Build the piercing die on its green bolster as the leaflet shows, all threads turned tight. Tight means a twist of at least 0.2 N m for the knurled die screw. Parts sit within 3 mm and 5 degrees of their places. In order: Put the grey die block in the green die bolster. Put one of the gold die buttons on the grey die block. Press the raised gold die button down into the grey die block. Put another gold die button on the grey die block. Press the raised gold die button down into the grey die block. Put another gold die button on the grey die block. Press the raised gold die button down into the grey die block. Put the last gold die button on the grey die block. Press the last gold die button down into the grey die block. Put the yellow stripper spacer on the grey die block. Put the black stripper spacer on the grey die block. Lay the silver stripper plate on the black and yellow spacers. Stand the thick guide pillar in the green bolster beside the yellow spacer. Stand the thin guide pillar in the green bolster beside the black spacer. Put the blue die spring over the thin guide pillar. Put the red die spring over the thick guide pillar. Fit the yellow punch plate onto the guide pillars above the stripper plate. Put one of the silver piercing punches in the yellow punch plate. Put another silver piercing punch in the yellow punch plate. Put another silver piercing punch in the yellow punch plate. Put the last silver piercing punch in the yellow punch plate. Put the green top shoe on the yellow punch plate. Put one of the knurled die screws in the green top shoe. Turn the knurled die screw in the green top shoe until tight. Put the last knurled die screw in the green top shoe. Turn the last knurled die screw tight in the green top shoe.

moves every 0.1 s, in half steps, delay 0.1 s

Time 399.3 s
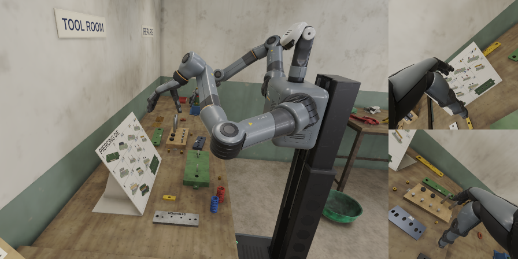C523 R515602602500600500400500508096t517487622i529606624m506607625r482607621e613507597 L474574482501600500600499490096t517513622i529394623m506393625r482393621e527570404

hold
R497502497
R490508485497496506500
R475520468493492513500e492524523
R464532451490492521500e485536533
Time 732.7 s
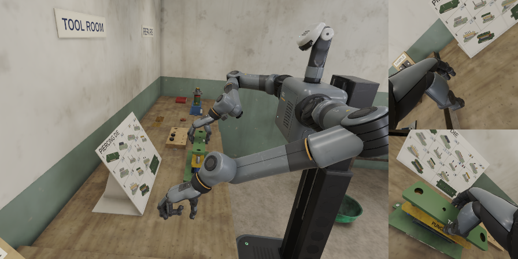C523 R513618504500600499400500505049t518513624i526579625m506579625r485579621e563557590 L496633395500600500600500495065t517494623i527413625m506413625r487460566e595542363

R501490499
R499492501501500499500e499490499
R497494503e499492499
R499498504501500499500e499494499
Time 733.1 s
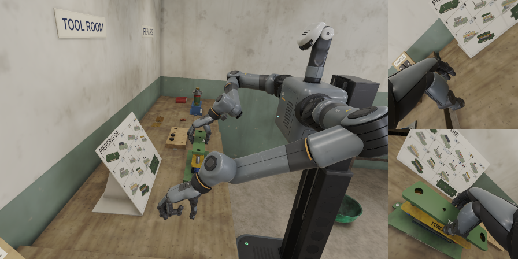C523 R513618504500600499400500505049t518513624i526579625m506579625r485579621e563557590 L496633394500600501600500495065t517494623i527413625m506413625r487460566e595542363

R501502501e500502500
R503500500e500502500
R504498499e500500500
R503498500e500500500
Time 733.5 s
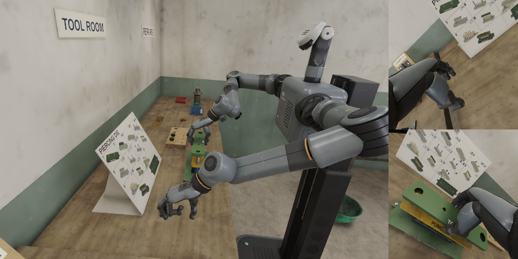C523 R512620504501600500400501505049t518513624i526579625m506579625r485579621e563557590 L496633394500600501600500495065t517494623i527413625m506413625r487460566e595542363

R501500499e500504500
R503504500e499500499
R503504500e500502500
R501502501e500500500
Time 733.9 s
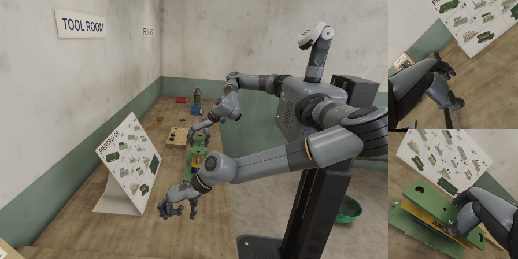C523 R512622504501600500400501504049t517513624i526579625m506579625r485579621e563558590 L496633394500600501600500495065t517494623i527413625m506413625r487460566e595542363

R503504500e500504500
R503508500e497506494
R501512499e499504499
R500492497
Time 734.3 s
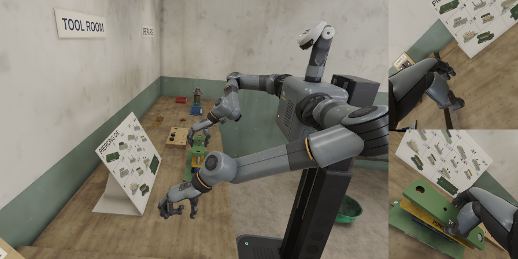C523 R512623505501600499400501505049t517513624i526579625m506579625r485579621e563559590 L496632395500600500600500495065t517494623i527413625m506413625r487460566e595542363

hold
hold
hold
hold
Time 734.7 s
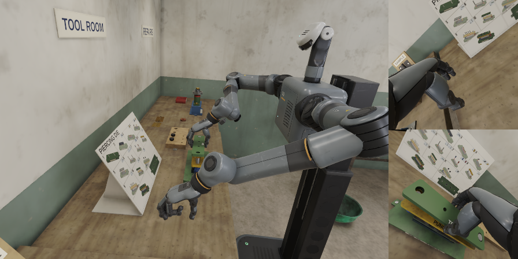C523 R512623504502600500400502504049t517513624i526579625m506579625r485579621e563559590 L496633394501600501600500495065t517494623i527413625m506413625r487460566e595542363

hold
R503490497504500501500
R504490496511500500500
R506492494514500500500
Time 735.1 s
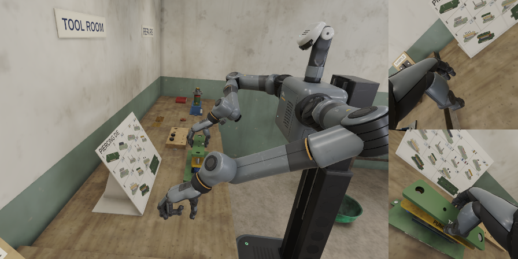C523 R512623504501600502400501504049t517513624i526579625m506579625r485579621e562559589 L496633394500600500600500495065t517494623i527413625m506413625r487460566e595542363

R504492496510500501500
R503494497
R501496499
R503502500
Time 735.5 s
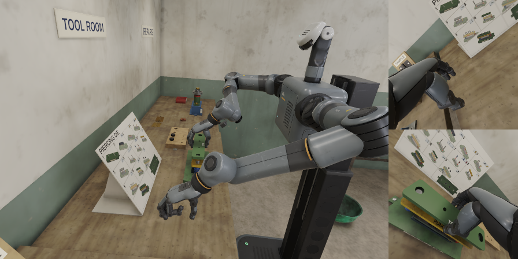C523 R513623504501600507400500504049t517513624i526579625m506579625r485579621e560559587 L496633394500600501600500495065t517494623i527413625m506413625r487460566e595542363

R503502500
R501502499
R501502499
R503504500
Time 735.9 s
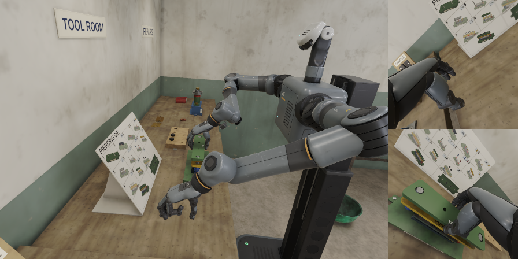C523 R512626504501600507400500504049t517513624i526579625m506579625r485579621e560560586 L496633394500600501600500495065t517494623i527413625m506413625r487460566e595542363

R503502500
R503502500
R501502499
R501502499
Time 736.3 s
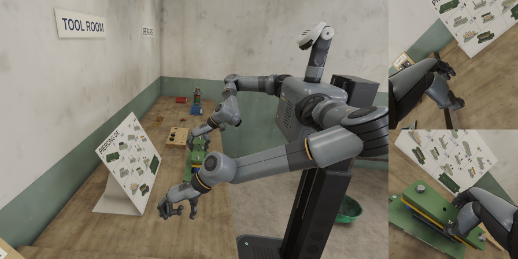C523 R513628504501600507400500504049t517513624i526579625m506579625r485579621e560562586 L496633394500600501600500495065t517494623i527413625m506413625r487460566e595542363

R503502500
R503506500
R503512500501500499500
R503514500
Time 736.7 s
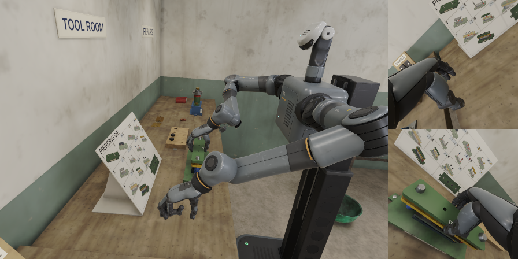C523 R512629503500600507400500504049t517513624i526579625m506579625r485579621e560562586 L496632394500600501600500495065t517494623i527413625m506413625r487460566e595542363

R500492500500500500500
R501492501
hold
hold
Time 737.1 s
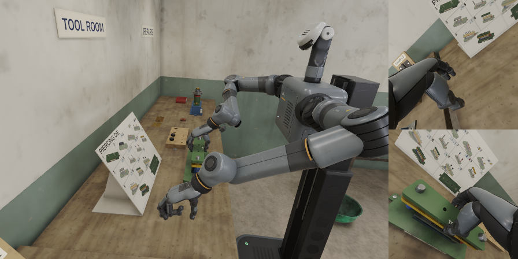C523 R512629503500600507400500504049t517513624i526579625m506579625r485579621e560562586 L496633394500600501600500495065t517494623i527413625m506413625r487460566e595542363

hold
hold
R503496500501500499500t504540488i499478495m500487496r500495499
R503504500t501516498i500491499m500495499r500498500
R503506500t500499500i500501500m500501500r500501500
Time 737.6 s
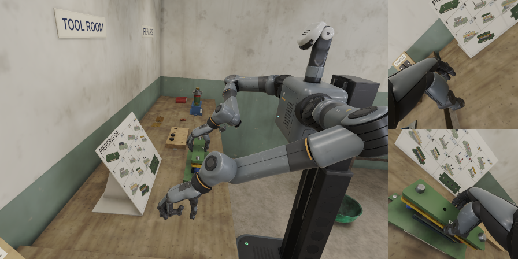C523 R512629504501600507400500504049t517513624i526579625m506579625r485579621e560562586 L496633394500600501600500495065t517494623i527413625m506413625r487460566e595542363

Rt500499500
R501500501t500499500i500502500m500502500r500502500
R501492501t500499500i500502500m500502500r500503500
R501474501t500496499i500505500m500505500r500505500
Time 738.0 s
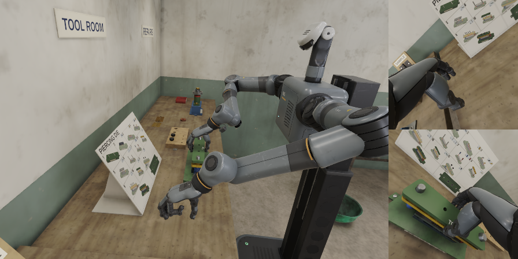C523 R513629504501600508400500504054t517510624i527581625m506581625r484580621e560563586 L496633394500600501600500495065t517494623i527413625m506413625r487460566e595542363

R500458500t500491499i501510500m500509500r499510500
R500454500t500493500r499508500
R500460500t500497500i500504500m500504499r500504500
R500478500t500501500i500499500m500500499r500499500
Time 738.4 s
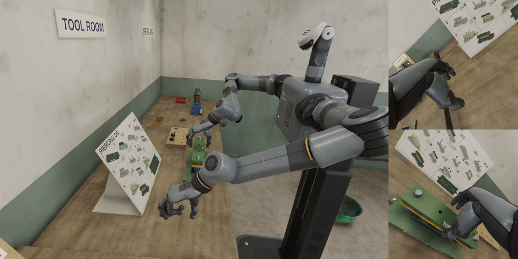C523 R513622504501600508400500504070t517503623i527590625m506589625r484590621e560559587 L496633394500600501600500495065t517494623i527413625m506413625r487460566e595542363

R500492500t500502500
Ri500498500m500499500e499492499
Rt500501500
hold
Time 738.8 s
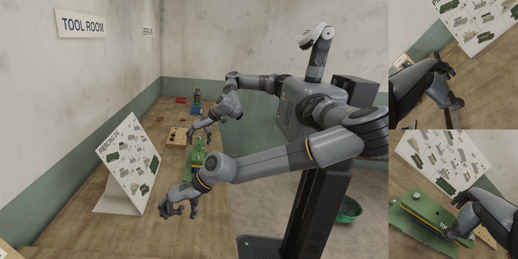C523 R513619504501600508400500504068t517504623i527589625m506589624r484589621e560558587 L496633394500600500600500495065t517494623i527413625m506413625r487460566e595542363

hold
hold
R499500501
R497502503
hold
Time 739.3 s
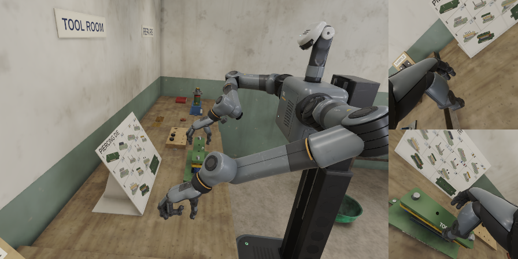C523 R513619504501600508400501504067t517505623i527588625m506589624r484589621e560557587 L496633394500600501600500495065t517494623i527413625m506413625r487460566e595542363

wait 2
Ri500501500
Rt500496501i500505501m500503501r501493499
Rt500490501i501509501m500509501r502472490
Rt500485499i501514499m500515500r503455467
Rt500487498m500515500r503461453
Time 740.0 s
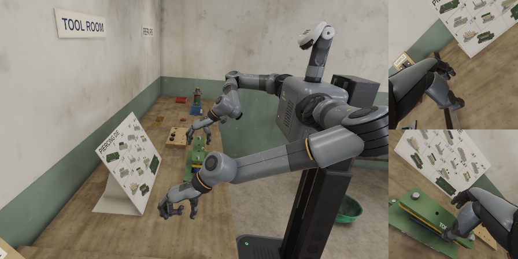C523 R512619504501600508400501504076t517500624i528594626m506592625r485579619e560557587 L496633394500600501600500495065t517494623i527413625m506413625r487460566e595542363

Ri501508498m500510499r501479461
hold
Rr500498493
Rr500500495
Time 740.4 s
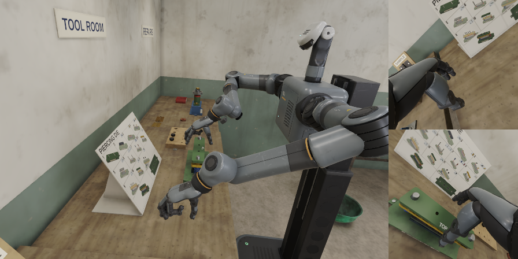C523 R512619504501600508400500504096t517488622i529606624m506607625r487540573e560557587 L496633394500600501600500495065t517494623i527413625m506413625r487460566e595542363

R499498504t500510501i500496501m500495500r500501495
R492496514500502500500t500515501i499490501m500490500
R481492534499504501500t500516501i499489501m500487500
R466488559497506500500t500513500i499488500m500488500
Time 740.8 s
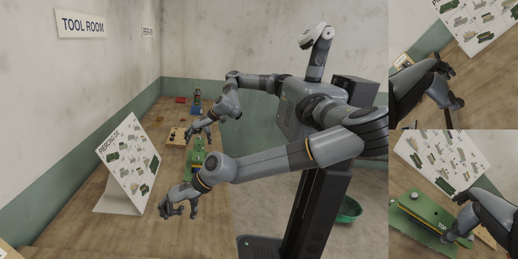C523 R512619505501600508400500504095t517493623i529604624m506604624r487540567e561557588 L496633394500600501600500495065t517494623i527413625m506413625r487460566e595542363

R455484579497508500500t500513500i499488500m500488500
R449482590497510500500t500514500i499488500m500488500
R448482591496510501500t500508500i499488500m500488500e542478535
R448486591497510503500t500505500i499489500m500488500e537478531
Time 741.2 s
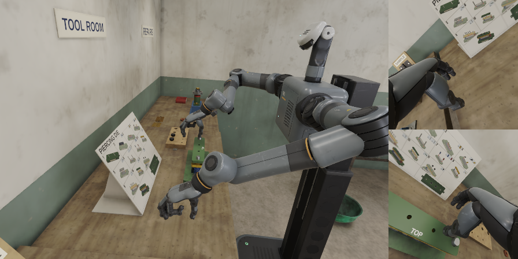C523 R503616520501600506401501510057t517513623i527586625m506587624r487540566e568554596 L496633394500600501600500495065t517494623i527413625m506413625r487460566e595542363

R449496587499510501500t500502500i500495500m500495500e530486526
R452516584497510500500t500502500i500496500m500495500e521500515
R453538580496510501500t500501500m500499500e517512514
R455554579497510503500t501512498i499493499m500493499r500500498e510522507
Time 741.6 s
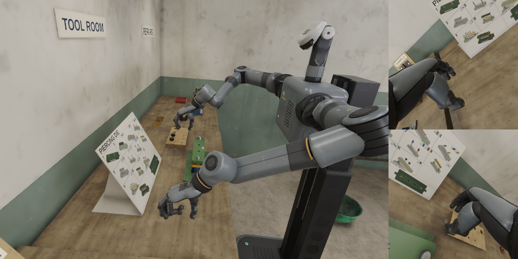C523 R491615539501600503402500517043t517518623i526577625m506577624r487540566e575551601 L496632394500600500600500495065t517494623i527413625m506413625r487460566e595542363

R456558577499510501500t499500500i500499500m500499500r500500501e506524503
R456560577499510501500t500499500r500500501e499522499
R457560573497510503500
R459560569497508503500
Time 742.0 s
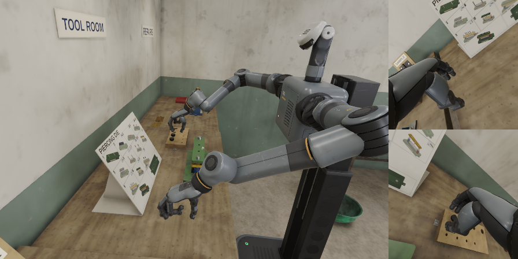C523 R481628555501600501403500525036t517521623i526573625m506574624r487540567e576556602 L496633394500600500600500495065t517494623i527413625m506413625r487460566e595542363

R466556561497508503500
R477542541
R488528521
R496512507500502500500
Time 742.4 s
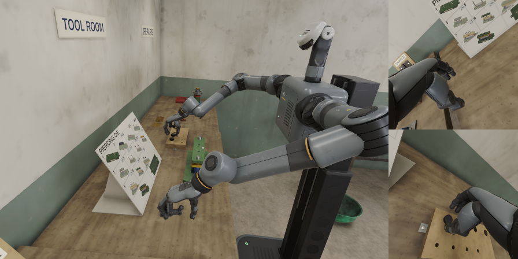C523 R473639568499600499405500530039t517519623i526574625m506574624r487540567e574562601 L496633395500600500600500495065t517494623i527413625m506413625r487460566e595542363

R500502500
hold
hold
R500504500
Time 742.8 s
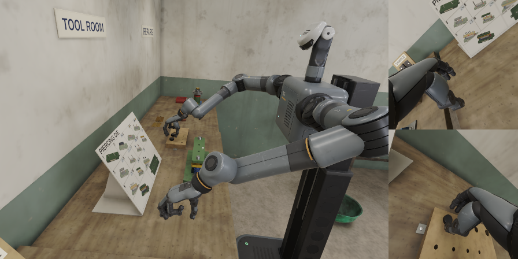C523 R473641569499600499405500531039t517519623i526574625m506574624r487540567e574563600 L496633394500600501600500495065t517494623i527413625m506413625r487460566e595542363

R500510500
R501520499501500501500
R503528500
R503528500
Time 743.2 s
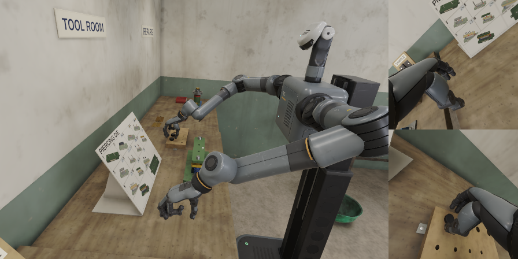C523 R473643569499600500405499531039t517519623i526574625m506574624r487540567e574564600 L496633394500600501600500495065t517494623i527413625m506413625r487460566e595542363

R500520500
hold
R500502500
hold
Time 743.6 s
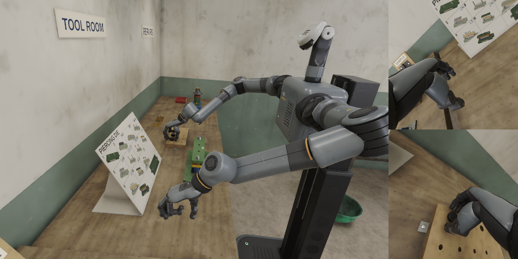C523 R473647569499600500405499531039t517519623i526574625m506574624r487540567e574566599 L496633394500600501600500495065t517494623i527413625m506413625r487460566e595542363

hold
Rt500504500i500495500m500495500
hold
Ri499495500m500495500
Rt500503500i499495500m500495500
Rt500503500i499495500m500495500
